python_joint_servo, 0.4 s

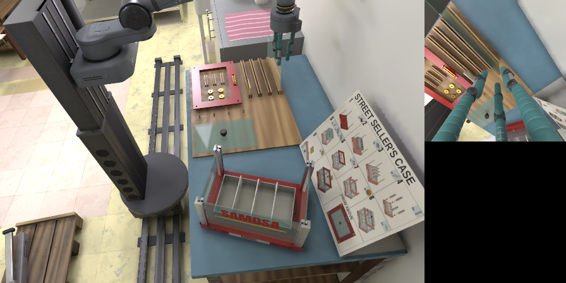R joints -7 6 68 42 -23 82 68, 731 30 193, 2 0 -100, 100 0 2, 38. Torso joints 880. Base. Camera 438 -918 875, -3 63 -77, 99 -8 -10
arm.servo_j([-0.119, 0.102, 1.180, 0.735, -0.406, 1.428, 1.183])
arm.gripper.move(0.038)
torso.move(0.880)
base.move(0.000, 0.000, 0.000)

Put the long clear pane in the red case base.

arm.servo_j([-0.115, 0.102, 1.182, 0.731, -0.405, 1.431, 1.178])
base.move(0.000, 0.093, 0.000)
